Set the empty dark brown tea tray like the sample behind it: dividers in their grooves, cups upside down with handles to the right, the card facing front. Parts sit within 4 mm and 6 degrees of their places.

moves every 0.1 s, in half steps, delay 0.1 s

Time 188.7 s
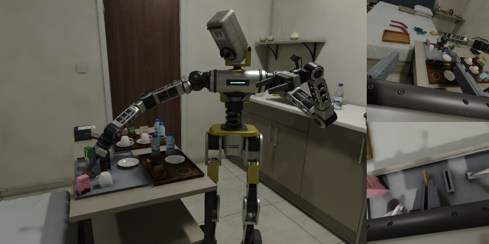C515 R389636529447582480465500594003e453566598 L582537506405529489486493599110e670576541

R502452501
R506426501
R515412501
R537414506
R561428510
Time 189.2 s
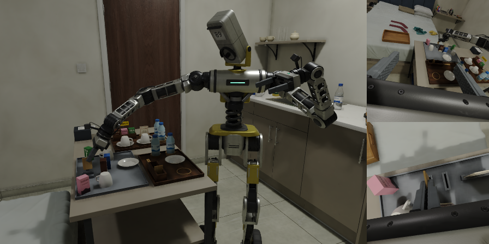C515 R390621529447582480465500594003e450559604 L582537506405529489486493599110e670576541

R586458514
R602484513
R608500514
R607504516
R609508517
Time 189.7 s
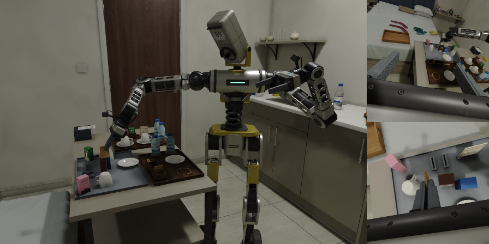C515 R413611532446582479465500594003e448546613 L582537506405529489486493599110e670576541

R607510516
R608512514
R608512514
R608510514
R607510516500498500500e505542478
